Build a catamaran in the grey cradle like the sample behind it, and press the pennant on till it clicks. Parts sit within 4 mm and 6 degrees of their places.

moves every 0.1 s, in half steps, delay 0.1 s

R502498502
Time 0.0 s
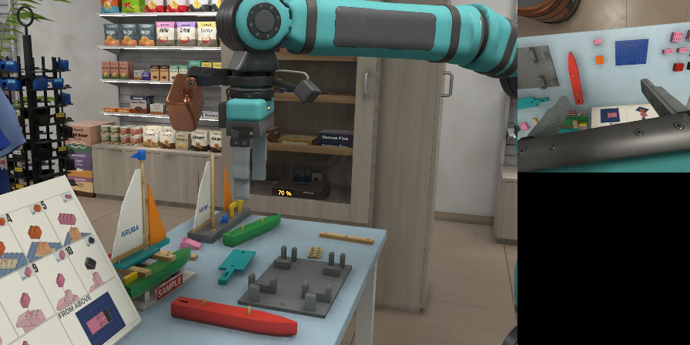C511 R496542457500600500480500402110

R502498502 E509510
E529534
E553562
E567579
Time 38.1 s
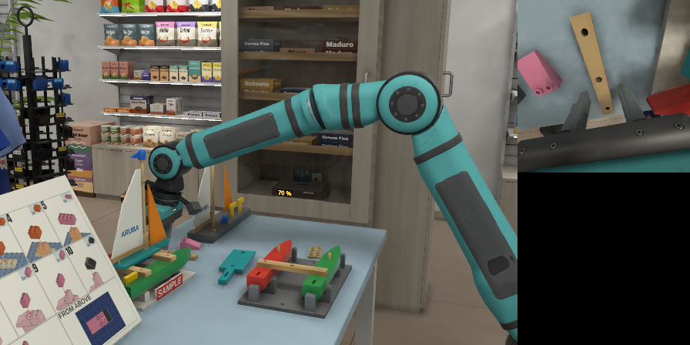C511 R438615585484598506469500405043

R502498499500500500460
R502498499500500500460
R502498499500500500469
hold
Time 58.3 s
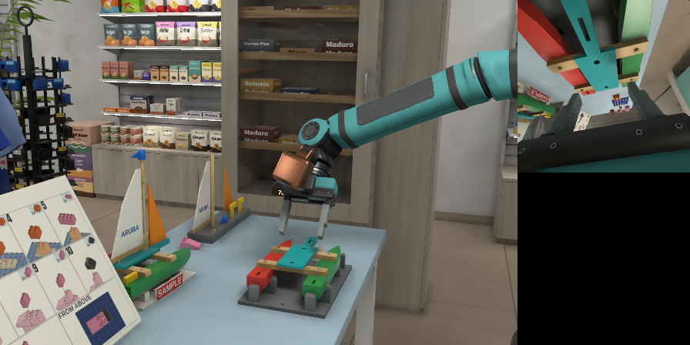C511 R521584542478577440594500465072

R501478497
hold
hold
hold
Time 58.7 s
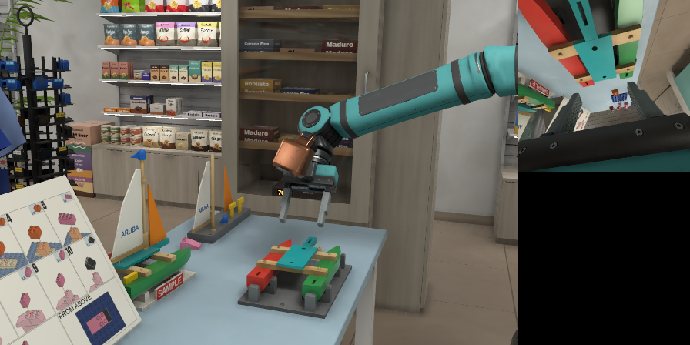C511 R521581542478577440594500466072

hold
B502505500
B507513500
R499498496 B512522500
B516531500
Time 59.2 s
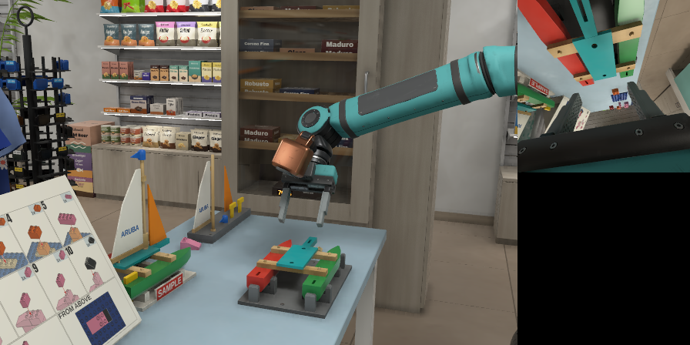C511 R518581538478577440594500465072

B520539501
B524546501
B527551500
B529556500
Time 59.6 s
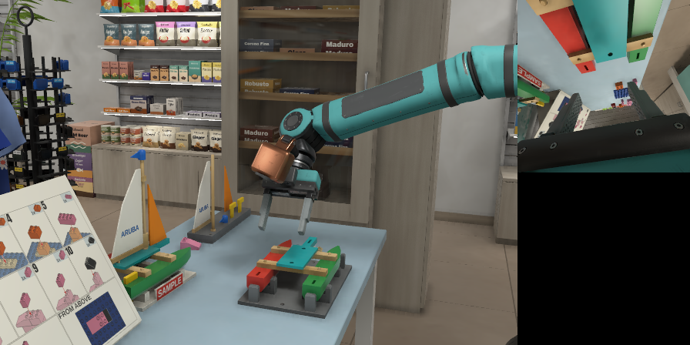C511 R504581521478577440594500466072

B531559501
B532560501
B531560501
B530558500
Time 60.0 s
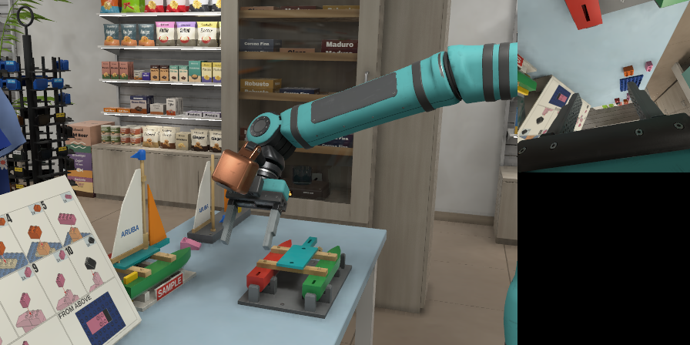C511 R488581501478577440594500466072

B529556500
B527551501
B524546501
B520539500
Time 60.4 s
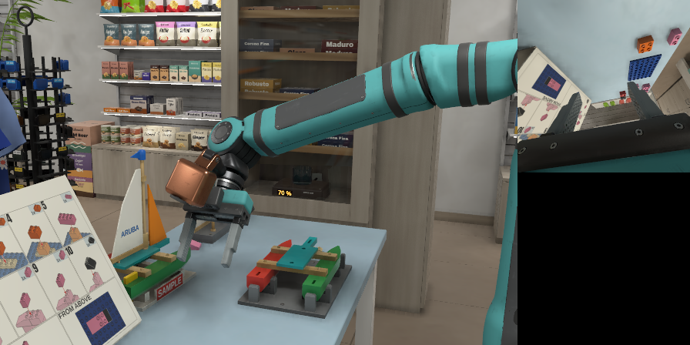C511 R471581480478577440594500466072

B516531500
B512522501
B507513500
hold
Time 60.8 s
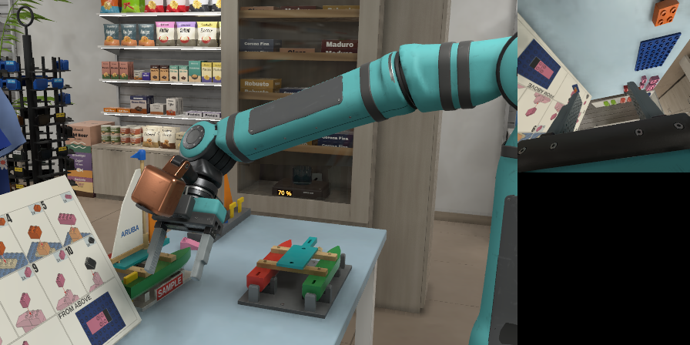C511 R462581468478577440594500466072

hold
hold
hold
hold
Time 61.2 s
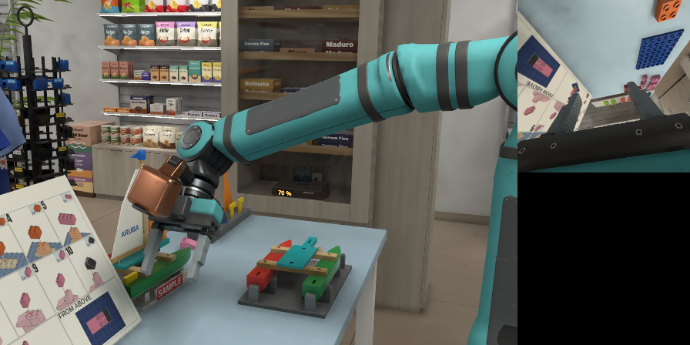C511 R462581469478577440594500466072

hold
R507492510
R516486525500502500500
R529474552500506500500
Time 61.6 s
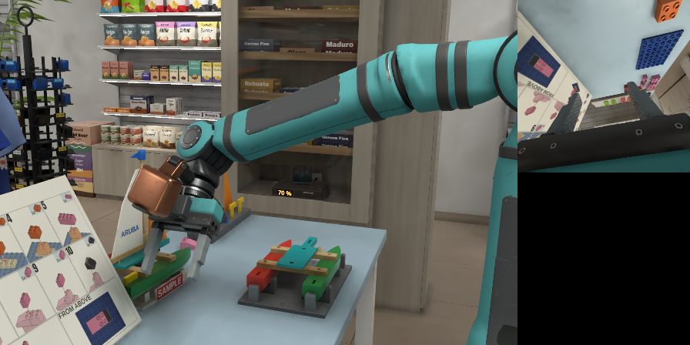C511 R464580471478577440594500465072

R542464575502512499500
R549454602503524498500
R554448619504538499460
R549448628506552498460
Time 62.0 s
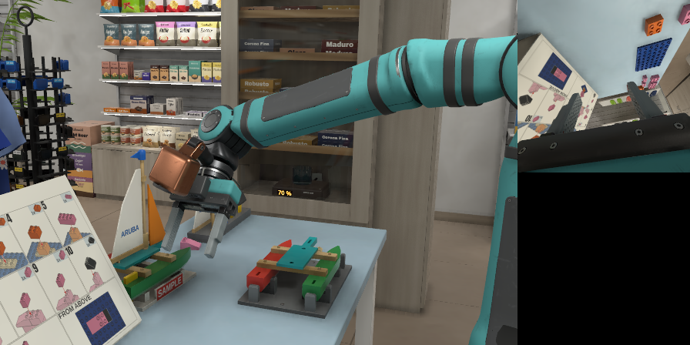C511 R471573487471577444589500454061

R542452632507562496469
R532460630507566493500
R525464627508570494500
R520468626506570494500
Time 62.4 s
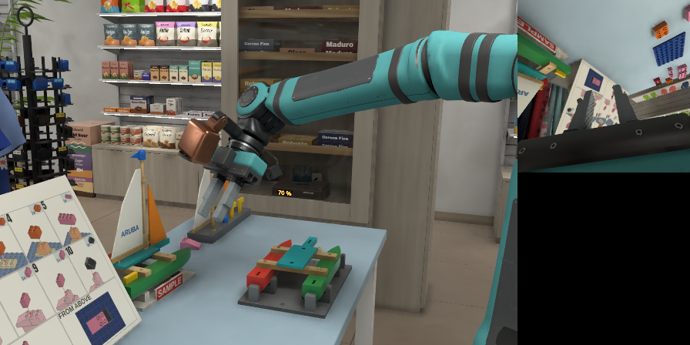C511 R477566510455580461564499424030

R517470627506570494500
R513472628505570493500
R513474629504572493500
R512474626503572492500
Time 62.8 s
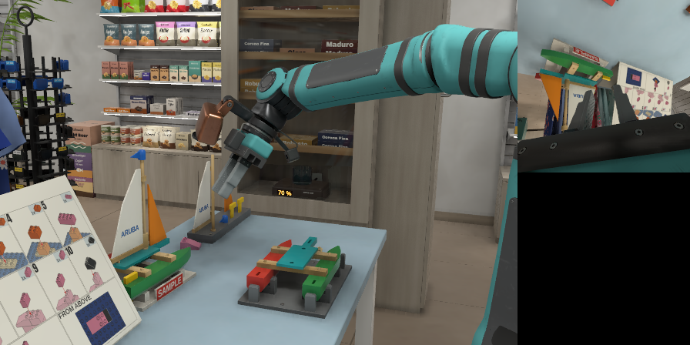C511 R480561533446583484527499404030

R513474627503572492500
R513474628504570492500
R512476630503570492500
R509476628502572491500
